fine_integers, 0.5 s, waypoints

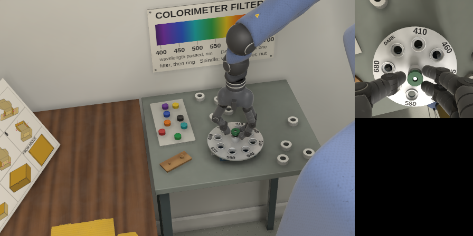R 637 -43 90, 0 0 -100, -63 -77 0, 26, tips 0 -25 176, 15 23 178, -15 24 178. Camera -438 681 1226, 69 -33 -64, -47 -88 -5
63742,-4264,8991,29566,-10530,-15,2644,0,-2523,17615,1517,2346,17791,-1517,2394,17826

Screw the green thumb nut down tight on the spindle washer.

63490,-4177,9043,31016,4907,-13,2646,0,-2534,17612,1517,2280,17782,-1517,2336,17821
